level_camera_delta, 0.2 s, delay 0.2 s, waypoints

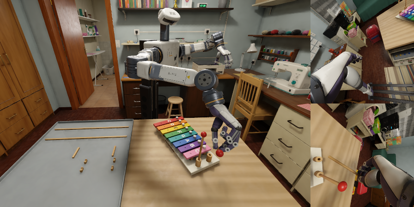R 210 337 347, -31 87 -38, 89 13 -44, 3, tips 15 37 124, 24 55 126, 6 55 126, -10 41 58, -22 41 52. L 512 224 1103, 0 100 0, -42 0 91, 96, tips 15 12 123, 21 -106 124, 4 -106 125, -13 -107 122, -28 -104 102. Base. Camera 533, 0 45 89, 100 1 0

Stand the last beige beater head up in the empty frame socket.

R510491511487499511497t501508498i499497499m500496498r500500500l501499501 L500500500500499500500 B500500500
